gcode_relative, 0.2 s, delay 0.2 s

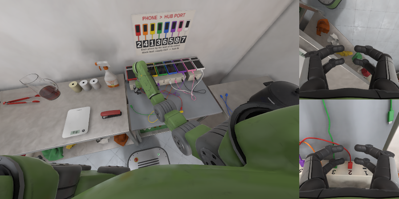R 597 -55 60, 1 0 -100, -8 100 0, 23, tips 18 -19 130, 18 20 130, -18 20 130, -18 -20 130. L 175 555 103, 0 0 -100, -71 71 0, 21, tips 18 18 131, 18 -18 130, -18 -19 130, -18 19 131. Base. Camera 100 -12 734, 52 -11 -85, -20 -98 0

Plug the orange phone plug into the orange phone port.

T1 G91 G1 X-12.0 Y-24.1 Z6.3 A0.0 B0.1 C17.9 S10.7
T1 M100 (index) 0.0 -1.8 -0.3
T1 M100 (middle) 0.0 -1.3 -0.3
T1 M100 (ring) 0.0 1.3 -0.3
T2 G91 G1 X0.0 Y0.0 Z0.0 A0.0 B0.0 C0.0 S20.4
